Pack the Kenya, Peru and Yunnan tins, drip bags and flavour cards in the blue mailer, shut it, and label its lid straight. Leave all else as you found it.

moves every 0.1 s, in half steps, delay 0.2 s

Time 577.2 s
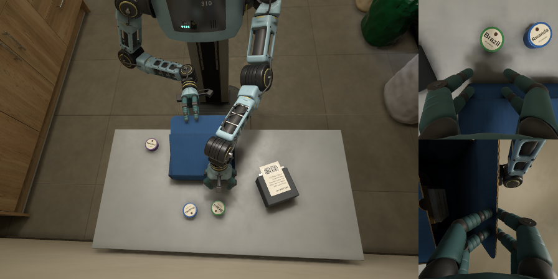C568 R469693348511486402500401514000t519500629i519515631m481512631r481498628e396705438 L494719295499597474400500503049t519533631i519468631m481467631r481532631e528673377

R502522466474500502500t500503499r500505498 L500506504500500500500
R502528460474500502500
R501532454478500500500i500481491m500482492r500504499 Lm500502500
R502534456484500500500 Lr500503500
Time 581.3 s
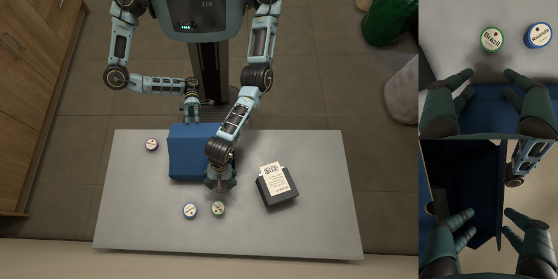C568 R469700346508477403501403524049t518469631i519534632m481531631r481470631e394683394 L494720294499597474400500503049t519533631i519468631m481467631r481534631e528674377

R502466522538504498500m500503500
R502462518538504500500
R502462516538504500500i500499500e502490492 Lm500500501
R502462514538504500500e508492490
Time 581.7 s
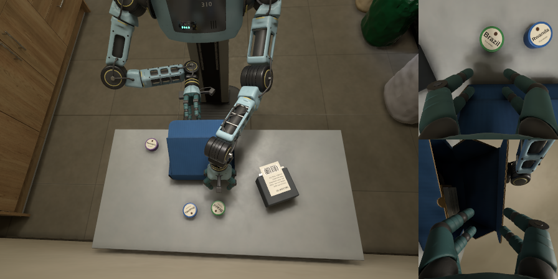C568 R469696352505499400500400501047t518469631i519532631m481529631r481470631e393683394 L494720295499597474400500503049t519533631i519468631m481467631r481533631e528674377

R502462512538504500500e512492488
R504462508538504500500e516496488 Lm500501500
R502460502538504500500e520494486
R502460496540504500500e522494484
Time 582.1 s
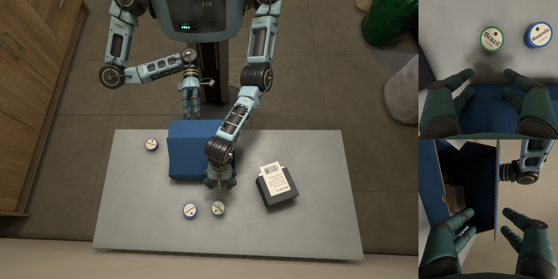C568 R469691354503521402500402479046t518469631i519532631m481531631r481469631e393682393 L494720295499597474400500503049t519533631i519468631m481467631r481533631e528674377

R500460490540504500500
R502460486540504500500
R502462484538504502500e530476472
R504462484536502502500e507406440
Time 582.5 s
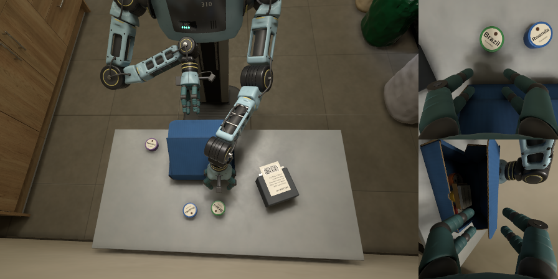C568 R469685354501543409499409457046t518469631i519531631m481531631r481469631e397681391 L494720295499597474400500503049t519533631i519468631m481467631r481533631e528674377

R502462482538502502500e491368432
R498462480538504502500e489370442
R496466468540504500500e494404466
R497470454540504500500e496428478
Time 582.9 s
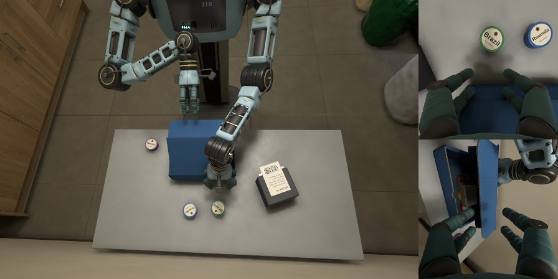C568 R470679351499561420499420439046t518469631i519531631m481531631r481469631e399670383 L494720295499597474400500503049t519533631i519468631m481467631r481533631e528674377

R497478434542502500500e492438486
R497484416542500498500e496434488
R497488414536500498500e502444490
R497492424528500498500e506462492
